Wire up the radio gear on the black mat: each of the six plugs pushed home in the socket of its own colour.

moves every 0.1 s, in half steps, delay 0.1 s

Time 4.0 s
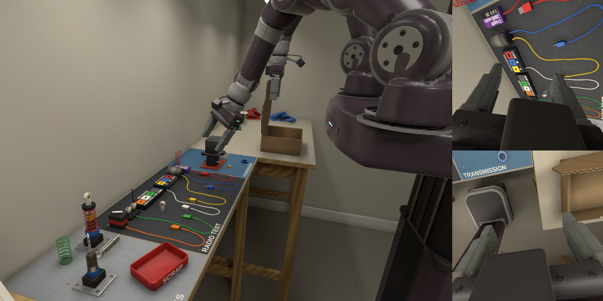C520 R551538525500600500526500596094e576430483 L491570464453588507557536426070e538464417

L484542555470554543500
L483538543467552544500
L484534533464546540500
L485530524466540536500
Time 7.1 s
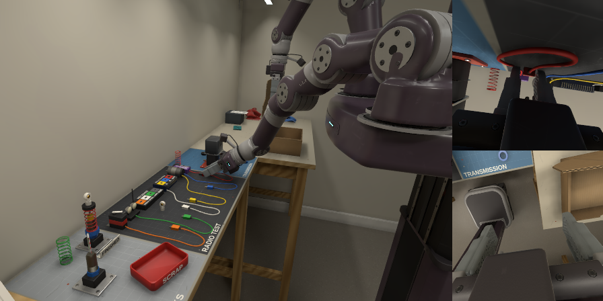C520 R551537525500600500526500596094e576430483 L485604481420557518479501402022e547521426

hold
L502506496498500499478
hold
L502506496
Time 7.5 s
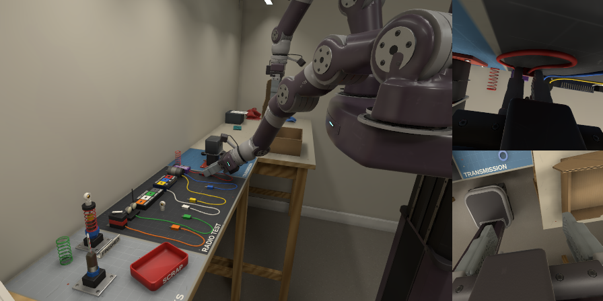C520 R551537525500600500526500596094e576430483 L485604481419556518479501402015e547521426

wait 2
L502500496
L500494496
R501498498 L498480495
L497464494503500499500
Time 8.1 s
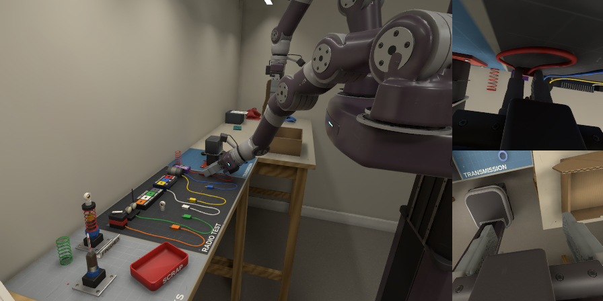C520 R551537525500600500527500596094e576430483 L485603481420557518479501402015e547518426

L495460488508494498500
L490460485515488494500
L486462483529478489500
L483464481544466483500
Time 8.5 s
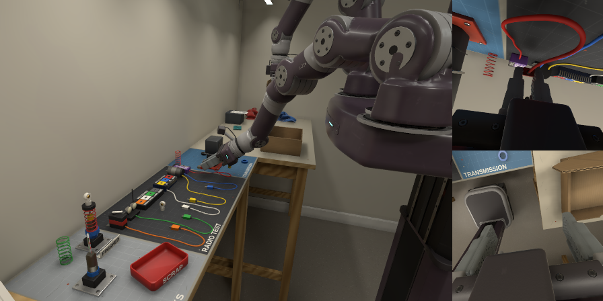C520 R551537525500600500526500596094e576430483 L483595479421558518485511402015e545510427

L479468480555456478500
L476474478564448476500
L474476477566444475500
L473480474566442475500
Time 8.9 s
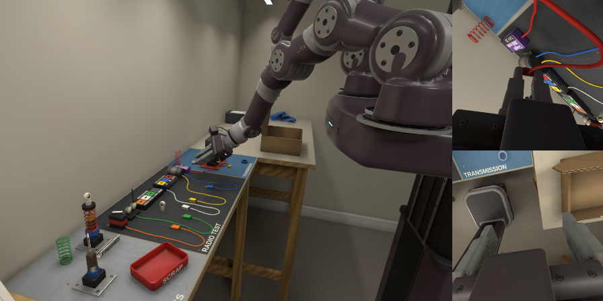C520 R551537525500600500526500596094e576430483 L478589475425564518523551417015e541501424

L471484473566440475500
L471486475565438474500
L471490475562438475500
L469494474562436475500e477494480
